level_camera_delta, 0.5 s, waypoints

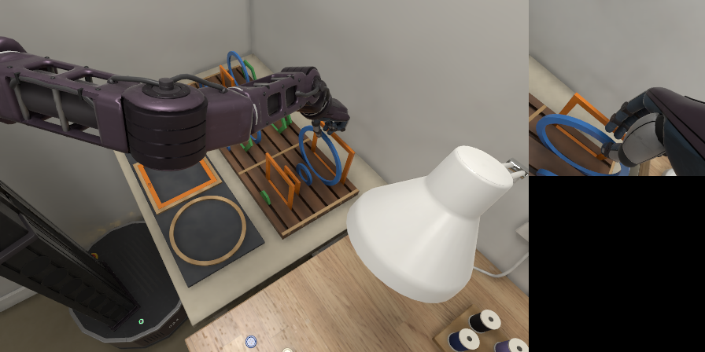R 133 526 501, 0 100 0, 85 0 53, 11, tips 12 27 104, 20 51 106, 5 52 105, -8 34 55, -18 33 50. Base. Camera 1567, -1 82 58, 100 1 0

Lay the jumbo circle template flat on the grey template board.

R501509500500500500489t500504500i500493500m500493500r500500500l500500500
